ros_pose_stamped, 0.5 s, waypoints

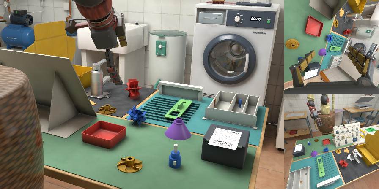R 372 -269 277, 67 -5 -74, 74 19 65, 120. Base. Camera -450 -507 491, 92 19 -34, 21 -98 2
pose: {position: {x: 0.3717, y: -0.2686, z: 0.2767}, orientation: {x: 0.600, y: 0.715, z: 0.211, w: 0.290}}
gripper: {position: 0.1200}
base: {forward: 0.0000, left: 0.0000, turn_left: 0.000}

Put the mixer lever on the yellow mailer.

pose: {position: {x: 0.4679, y: -0.2080, z: 0.2767}, orientation: {x: 0.172, y: 0.936, z: 0.068, w: 0.301}}
base: {forward: 0.0000, left: 0.0001, turn_left: 0.000}
